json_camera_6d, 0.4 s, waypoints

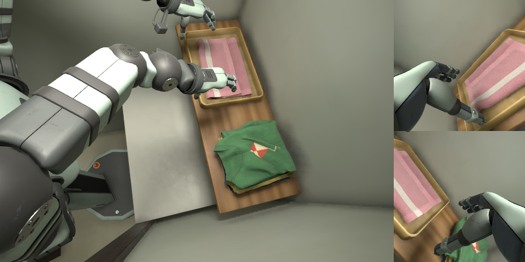R 45 -114 519, 13 24 96, 93 -37 -3, 81, tips 13 -10 103, 18 87 105, 3 89 105, -10 90 102. L 1 -307 581, 13 24 96, -95 30 5, 81, tips 12 10 103, 18 -89 104, 4 -89 105, -11 -90 103. Base. Camera 965, 10 -32 -94
{"right": {"position": [0.045, -0.114, 0.519], "rotation": [-0.349, -0.898, 0.268, 0.929, -0.369, -0.029], "gripper": 0.081, "thumb": [0.013, -0.010, 0.103], "index": [0.018, 0.087, 0.105], "middle": [0.003, 0.089, 0.105], "ring": [-0.010, 0.090, 0.102]}, "left": {"position": [0.001, -0.307, 0.581], "rotation": [0.271, 0.924, -0.271, -0.954, 0.295, 0.054], "gripper": 0.081, "thumb": [0.012, 0.010, 0.103], "index": [0.018, -0.089, 0.104], "middle": [0.004, -0.089, 0.105], "ring": [-0.011, -0.090, 0.103]}, "base": [0.000, 0.000, 0.000]}

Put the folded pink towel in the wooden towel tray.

{"right": {"position": [0.048, -0.114, 0.521], "rotation": [-0.348, -0.898, 0.268, 0.929, -0.369, -0.027], "gripper": 0.080, "thumb": [0.013, -0.010, 0.104], "index": [0.018, 0.089, 0.105], "middle": [0.003, 0.090, 0.105], "ring": [-0.010, 0.090, 0.102]}, "left": {"position": [0.004, -0.307, 0.583], "rotation": [0.271, 0.924, -0.270, -0.954, 0.295, 0.051], "gripper": 0.081, "thumb": [0.012, 0.011, 0.104], "index": [0.018, -0.089, 0.104], "middle": [0.004, -0.090, 0.105], "ring": [-0.011, -0.090, 0.103]}, "base": [-0.035, 0.012, -0.050]}
